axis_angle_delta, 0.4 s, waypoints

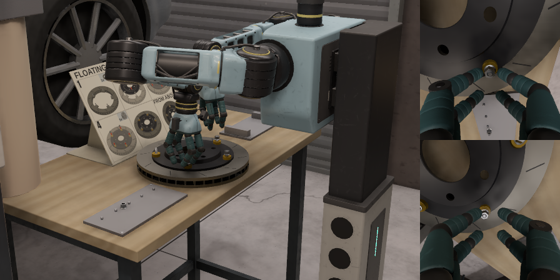R 397 -107 952, -6 -7 -100, 78 -62 0, 20, tips 19 -18 131, 19 18 131, -19 19 131, -19 -18 131. L 352 115 916, 1 10 -99, -100 10 0, 18, tips 19 17 131, 19 -17 131, -19 -17 131, -19 17 131. Base. Camera -565 1375 1546, 52 -78 -35, -84 -55 0

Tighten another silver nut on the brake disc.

right position: -0.9 -1.6 -0.1; rotation: -0.02 0.00 1.00 46.4; gripper: 2.1; thumb: 0.0 0.0 0.0; index: 0.0 -0.1 0.0; middle: 0.0 0.0 0.0; ring: 0.0 0.0 0.0
left position: -1.5 -0.7 0.0; rotation: 0.00 0.00 1.00 57.5; gripper: 1.8; thumb: 0.0 -0.1 0.0; index: 0.0 0.0 0.0; middle: 0.0 0.1 0.0; ring: 0.0 0.0 0.0
base: 0.0 0.0 0.0
